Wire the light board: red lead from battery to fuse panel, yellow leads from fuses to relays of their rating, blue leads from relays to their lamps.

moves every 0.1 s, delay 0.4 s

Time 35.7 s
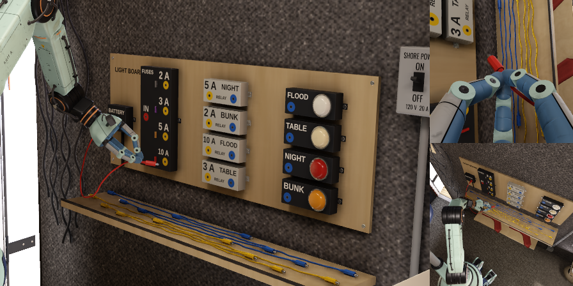C510 R446591724577564501436577497000t500497647i506504649m497506648e391490664

R484478540501480499500
R491484540501483499500
R497490538501486499500
R504496531501490499500
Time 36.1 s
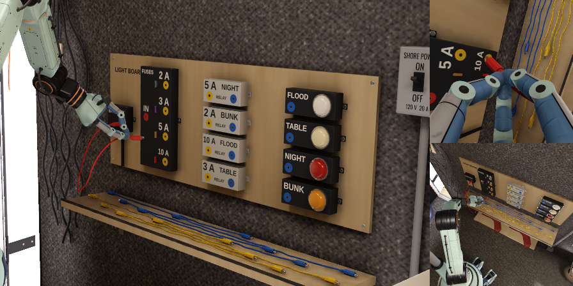C510 R435578738573561530443579477000t500497647i506504649m497506648e386482655

R508500524501493500500
R506501513
hold
hold
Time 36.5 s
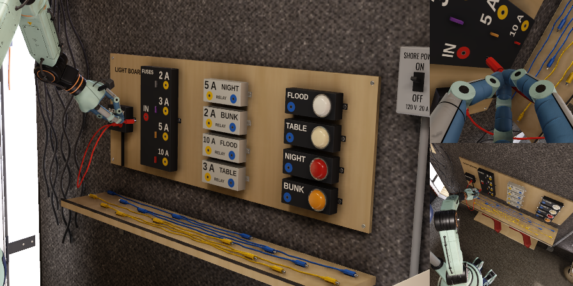C510 R430570755564560548452580464000t500497647i506504649m497506648e386482655

hold
hold
hold
hold
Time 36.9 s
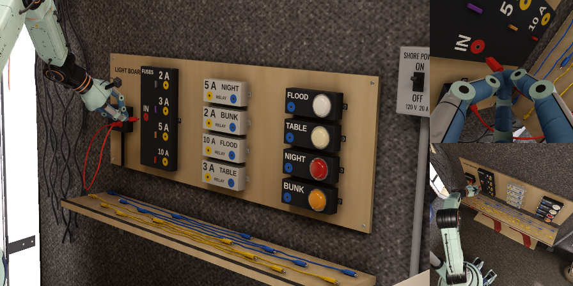C510 R432570762561560552454580461000t500497647i506504649m497506648e387484658

hold
hold
hold
hold
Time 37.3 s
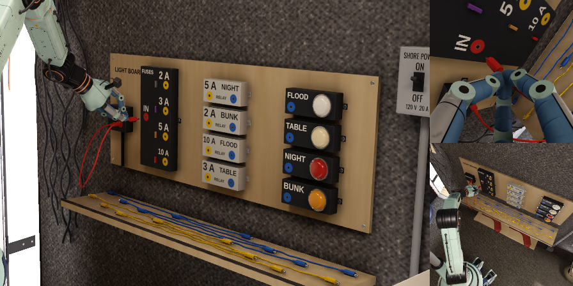C510 R432570762561560552454580462000t500497647i506504649m497506648e387484658

hold
hold
hold
hold
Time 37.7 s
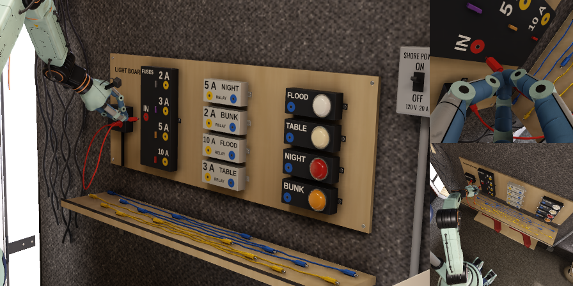C510 R432570761561560552454580462000t500497647i506504649m497506648e387484658

hold
hold
hold
hold
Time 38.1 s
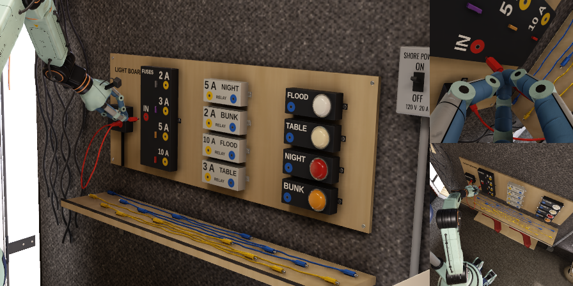C510 R432570761561560552454580462000t500497647i506504649m497506648e387484658

hold
hold
hold
hold
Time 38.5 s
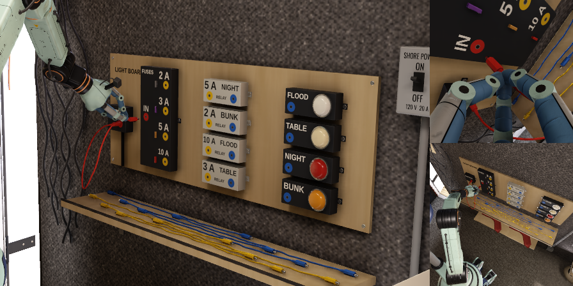C510 R432570761561560552454580462000t500497647i506504649m497506648e387484658

hold
hold
hold
hold
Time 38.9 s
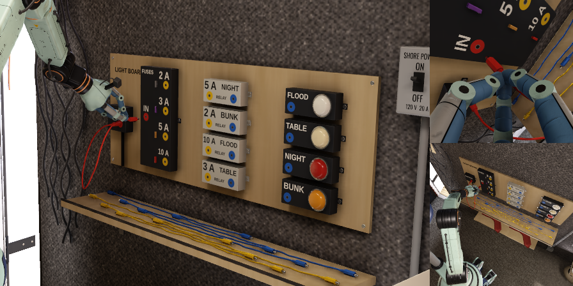C510 R432570761561560552454580462000t500497647i506504649m497506648e387484658

hold
hold
hold
hold
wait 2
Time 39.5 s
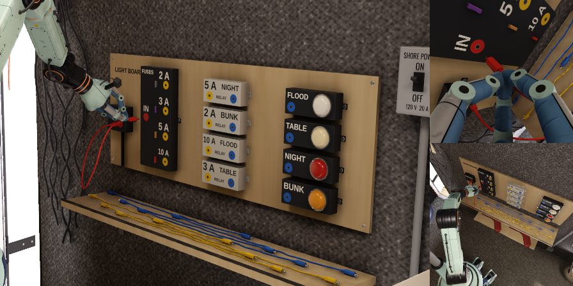C510 R432570761561560552454580462000t500497647i506504649m497506648e387484658

R505499504501501498500
R510498508502503498500
R510499508
R507499506
R504499504500500499500
R503500503
R502500502
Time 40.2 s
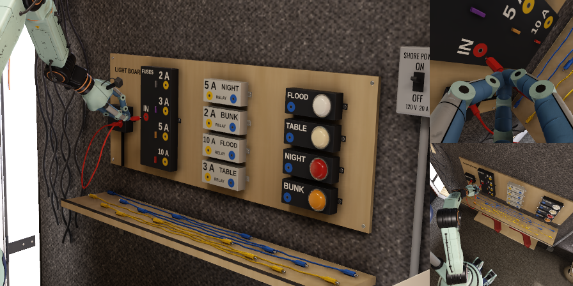C510 R434570763563558552455582464000t500497647i506504649m497506648e388485660

R502500502
R502500502
hold
R502500501
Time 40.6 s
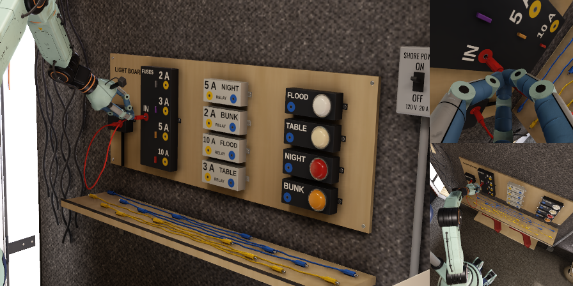C510 R436570765564557551455582464000t500497647i506504649m497506648e388487661

hold
hold
hold
hold
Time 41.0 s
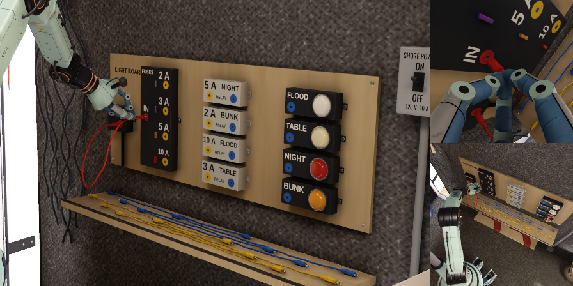C510 R437570766564557551455582464000t500497647i507504649m497506648e388487661

hold
hold
hold
hold
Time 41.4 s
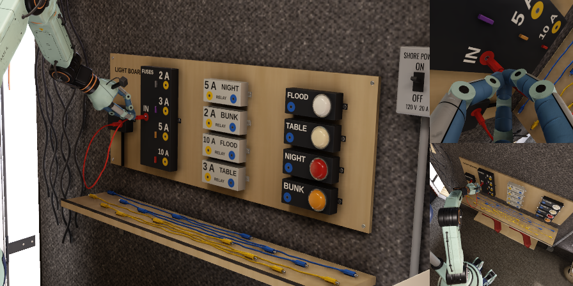C510 R437570766564557551455582464000t500498647i506504649m497506648e389487661

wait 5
R504499504
R507497506
R508498507t500540463i453473439m544470439
R508499508t500540462i453473437m544470437
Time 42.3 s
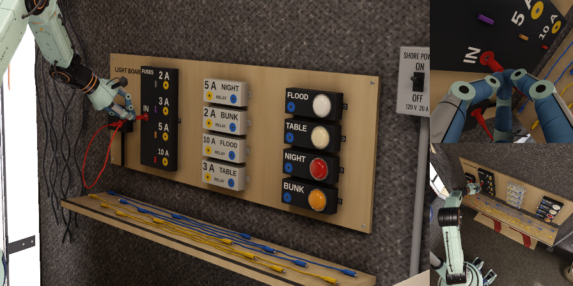C510 R437570766564557551455582464000t500498647i507504649m497506648e389487661

R509501509i453472436m544470436
R510502509
R510502508
hold
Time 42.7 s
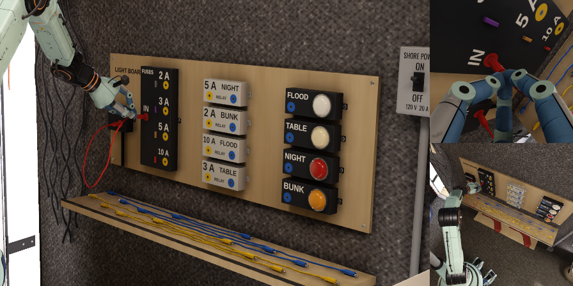C510 R438568767564558551455582464000t500498647i507504649m497507648e389488662

R504501502
R500501499
R498501497
R497501497
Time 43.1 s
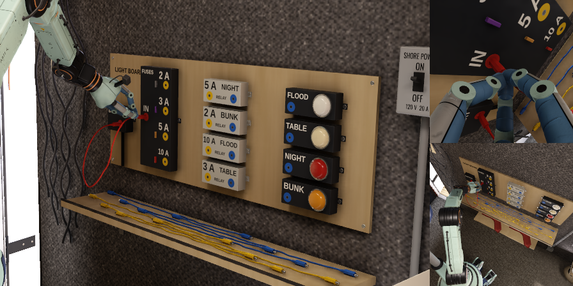C510 R439569768564558551455581463000t500499646i507505649m497508648e389489663

R498500498t500539463i453473438m543469438
Ri452473437m543469437
Rt500539462i452473436
hold
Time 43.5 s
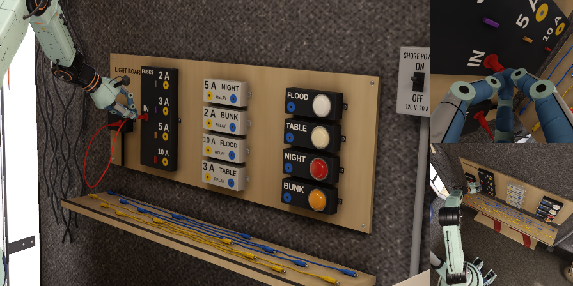C510 R438569767564557551455582464000t500498646i507503649m498507648e389488662

hold
R498500498
hold
hold
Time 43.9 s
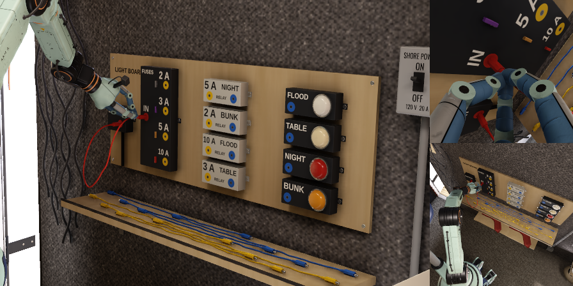C510 R438569767564557551456582464000t500498646i507503649m498507648e389488662

hold
hold
hold
hold
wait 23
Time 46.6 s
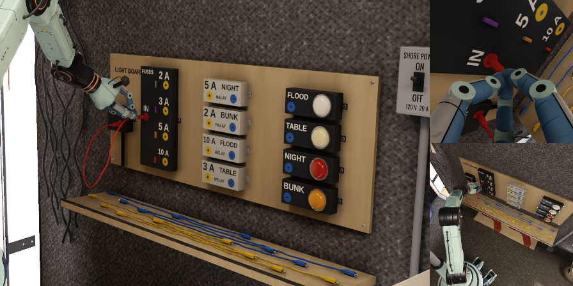C510 R438569767564557551456582464000t500498646i507503649m498507648e389488662

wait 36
R499500499t500539463i453474438m543470438
R500500500t500527477i461478459m535475460
R499499499t500504493i485492486m511490487
R496499497t500488500i504503497m492501498
R490496490t500489500i506505498m489502498
R485494484i505505500m491502500
R487495483499498501500m494501501
R494498483497496501500
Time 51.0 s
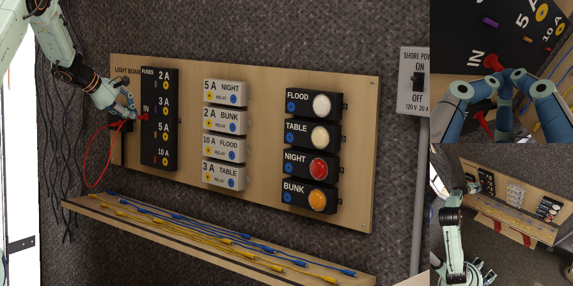C510 R438569767564557551456582464000t500496646i507503648m497506648e389488662

R503503476494493501500
R511507469492491502500
R518513464491489502500
R523519464490486503500
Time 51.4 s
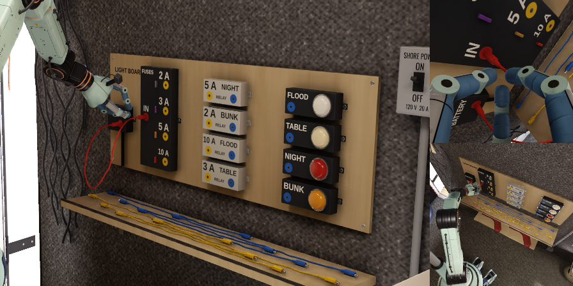C510 R433567761563558552456582463013t500486646i512507646m488508646e387483657

R526523466490484503500
R525524471492484503500
R518519480494488503500
R511513488497493502500
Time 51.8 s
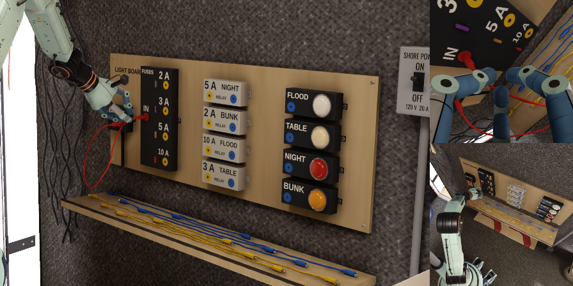C510 R437570749555564553460577450014t500485646i513507646m487507646e390478648

R507510493498495501500
R506509493498495501500
R507508493498495502500
R507509492498495502500
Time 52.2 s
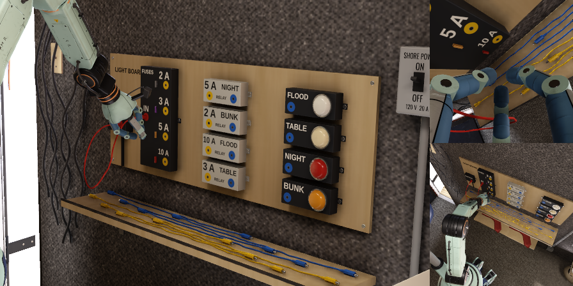C510 R447580737541572556470568433014t500485646i513507646m487507646e396477642

R507510492498495502500
R510515490499491502500
R518525485499485503500
R523534481501481504500
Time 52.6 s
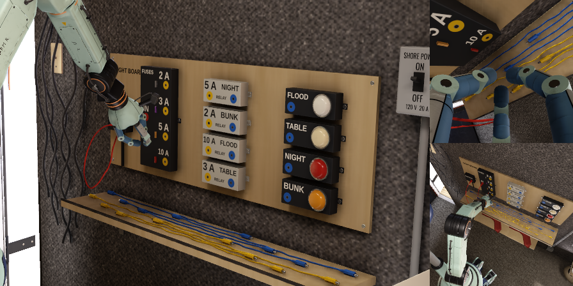C510 R449584734535575557474566429014t500485646i513507646m487507646e399478642

R524539480502479505500
R522540483503480505500
R521542485505480504500
R518543489507481504500
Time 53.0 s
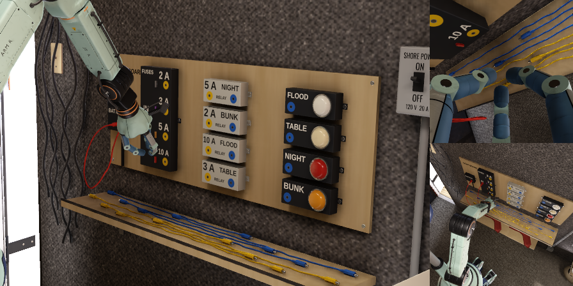C510 R454591730524577559483563424014t500485646i513507646m487507646e405481643

R516545493509483503500
R513543498510485502500
R509539502509487502500
R504532506507490501500
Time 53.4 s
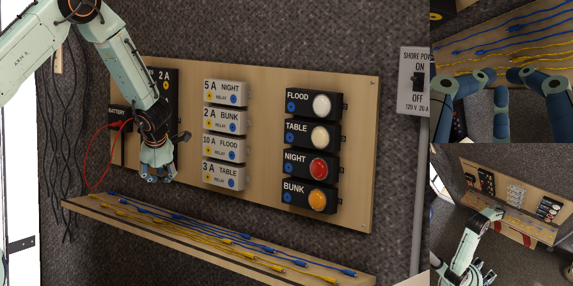C510 R463608723499575566502566425014t500485646i513507646m487507646e423494645

R500524510506492500500
R499515509504494499500
R499507505
hold
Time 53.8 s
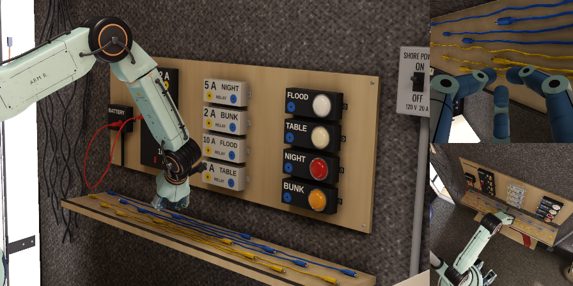C510 R469626722480566573516575436014t500485646i513507646m487507646e439515648

hold
hold
R497504508500500501500
R495508515500501501500
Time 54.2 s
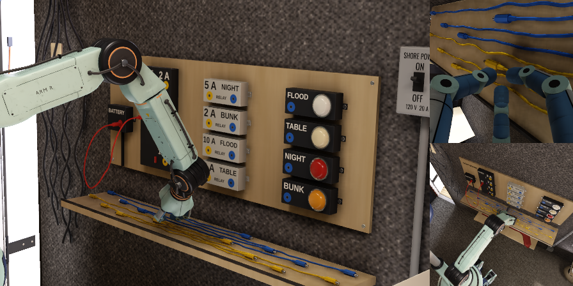C510 R468633725473562574522579442014t500485646i513507646m487507646e442525650

R495510515
R497510510
R498509505
R499507502
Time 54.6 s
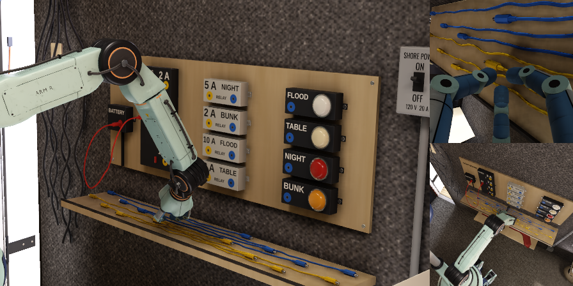C510 R468634726473562574521579442014t500485646i513507646m487507646e442526651

hold
R500501500
hold
Rm500502501
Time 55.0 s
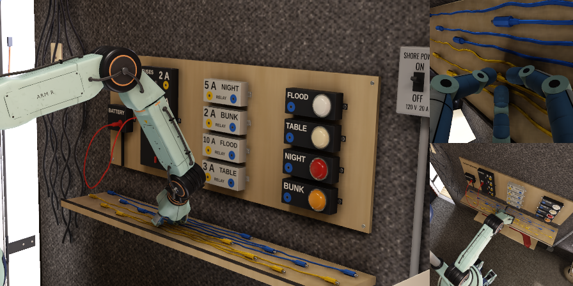C510 R466638731474562574520579442014t500485646i513507646m487507646e442530654

hold
Rt500504500i496498500m503499501
R500504500m504499500
R500506501t500504500m504498500
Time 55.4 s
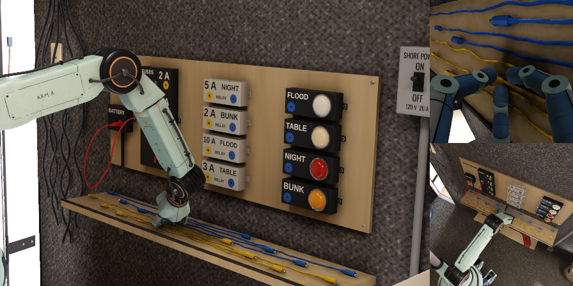C510 R466639731474561574520579442013t500485646i513507646m487506646e442530654

R500505501t500504500i496498500m505499500
Rt500504500i496499500
Rt500504500i495500500m505501500
Rt500505500i495500500m505501500
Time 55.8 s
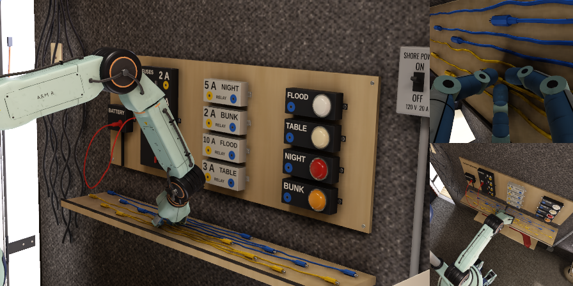C510 R466639731474561574520579442008t500488646i511506646m489504646e442531654

Rt500506500i494499500m506501501
R499502501t500507499i493499499m506500500
R499497501t500508498i492498499m507500499
R500490501t500507497i493498497m506500497
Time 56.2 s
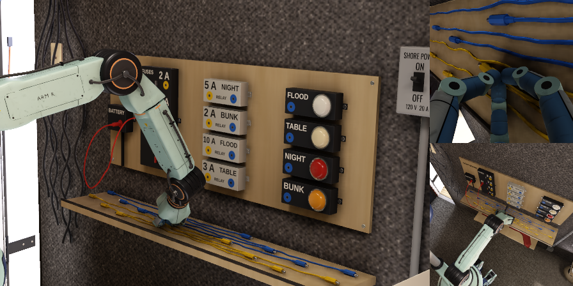C510 R466640731474561574520579442002t500491647i509502647m491501646e442531654

R501481497t500510495i489495494m511496494
R503475492t500511495i488493493m513494493
R502483493
Rt500510495
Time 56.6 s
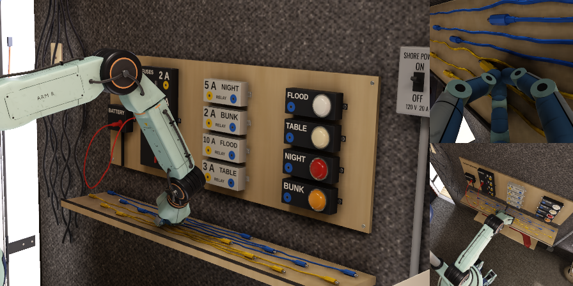C510 R466639731474561574520579442000t500493649i508503649m492502649e442531654

R501499500
hold
hold
R500500500
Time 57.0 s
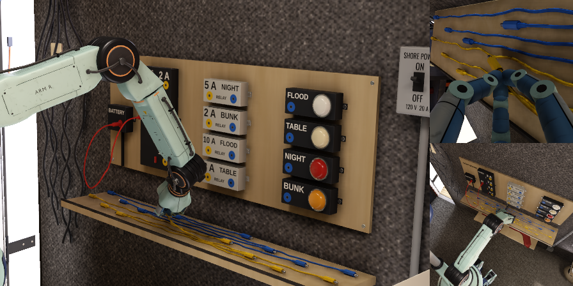C510 R467631729474562574520579442000t500494649i507504649m493503649e441524652

hold
hold
hold
hold
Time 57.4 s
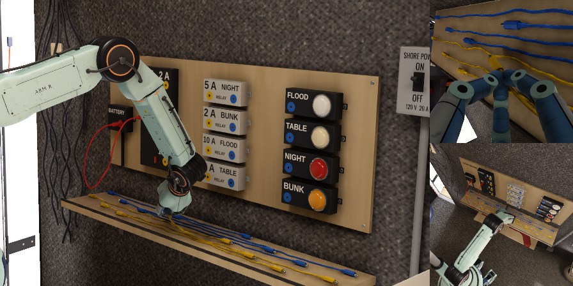C510 R467631728474562574520579442000t500495648i507504649m493503649e441524651

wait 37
R497486498492506499500t500519488i476486482m524487482
R494472496484513497500t500532475i462478462m539478462
R488468497481517495500t500542460i454473438m547474438
R484474500482518493500t500541461m546473438
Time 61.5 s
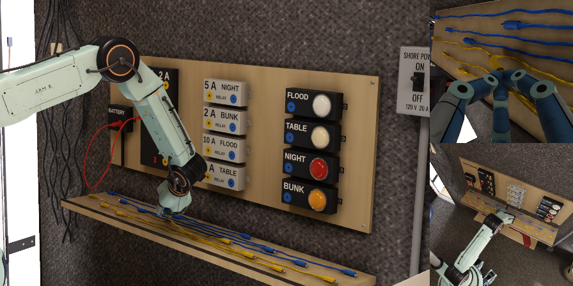C510 R467631729474561574520579442000t500495648i507504649m493503649e441524651

R482477503485519491500
R481479504488520489500
R483483505492517490500
R486488506496513491500
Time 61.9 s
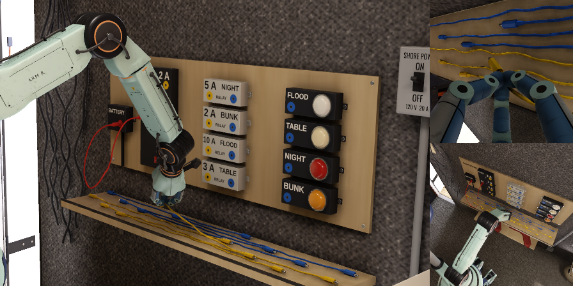C510 R465622727488575565513566426000t500497647i505505648m494504648e432508651

R488493503497511493500
R487493502497512492500
R483489507501515488500
R479486513506517484500
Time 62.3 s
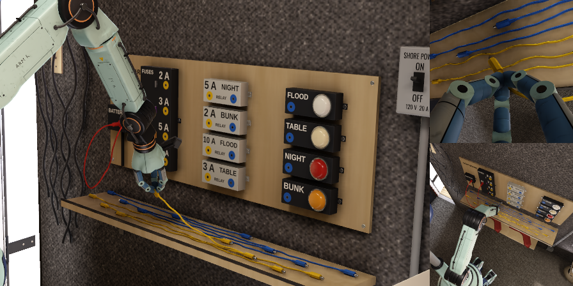C510 R458614728515585551498552415000t500497647i505505648m494504648e416494653

R477485517511516483500
R480487518514515483500
R487489520516513485500
R494491522517511487500
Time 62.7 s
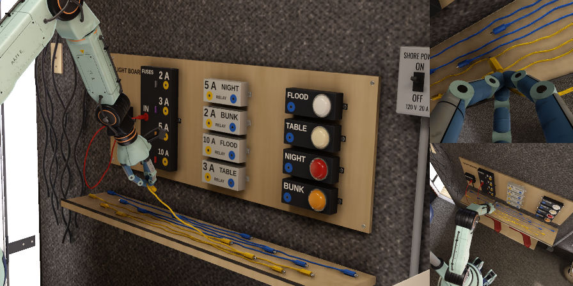C510 R453610729536582544489550414000t500497647i505505648m494504648e407490655

R502495522516509489500
R507498518514507492500
R506500510508504496500
hold
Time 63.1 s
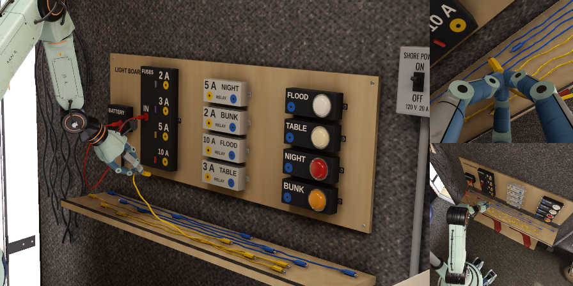C510 R445603737563562547485569430000t500497647i505505648m494504648e398492663

hold
hold
R501500500
hold
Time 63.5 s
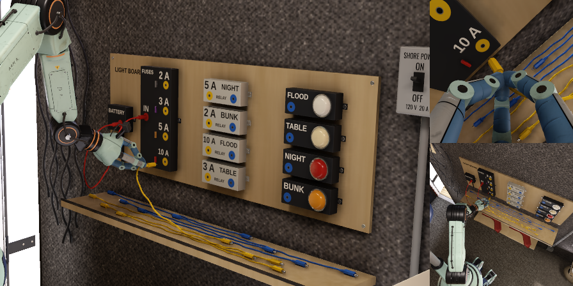C510 R447601745574545550487583446000t500497647i505505648m494504648e396499670

hold
R501500499
hold
hold
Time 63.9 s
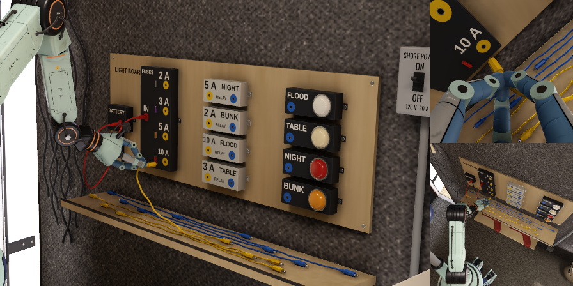C510 R447601745574544550487583446000t500497647i505505648m494504648e396499670

hold
hold
hold
hold
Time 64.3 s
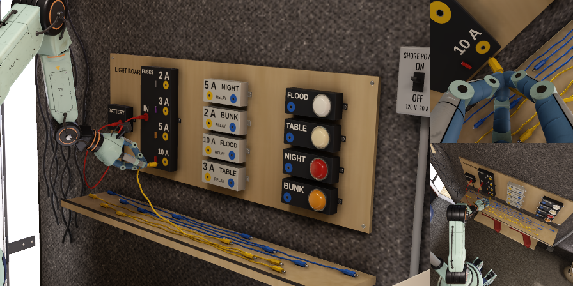C510 R448601745574544550487583446000t500497647i505505648m494504648e396499670

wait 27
R504500506502502497500
R508500511504504495500
R508500511503503497500
R506500507
R505500504t500539463
R503500503
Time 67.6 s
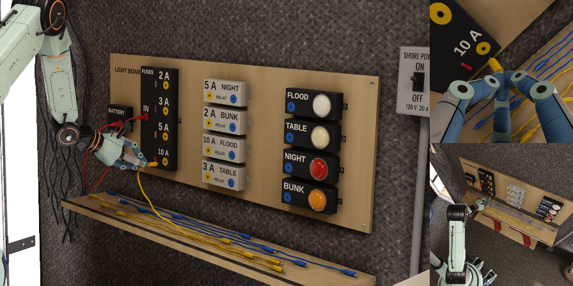C510 R448601745576543550488584447000t500497647i505505648m494504648e396500671

R502500502
R502500501
R502499501
R502499502
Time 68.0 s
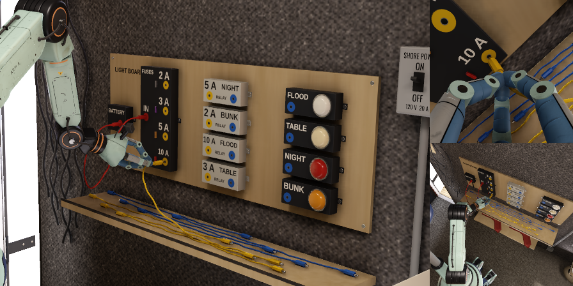C510 R451601749578539549488586449000t500497647i505505648m494504648e397503674

hold
hold
hold
hold
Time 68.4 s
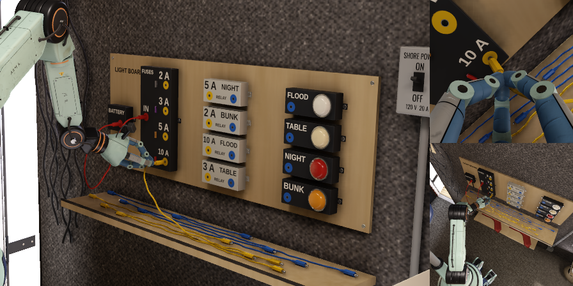C510 R452601750578539549488585449000t500497647i505505648m494504648e397503674

hold
hold
hold
hold
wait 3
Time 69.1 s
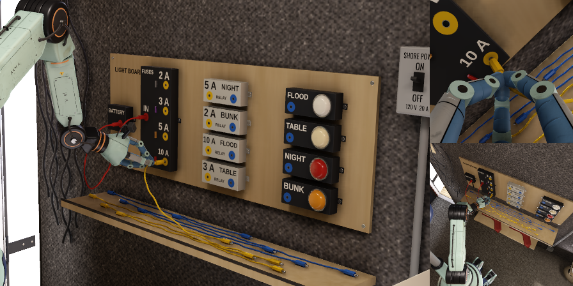C510 R452601750578539549488585449000t500497646i505505648m494504648e397503674

hold
R504500503
R507500506
R508500508
R508499508t500539463
R509500508
R508500507
hold
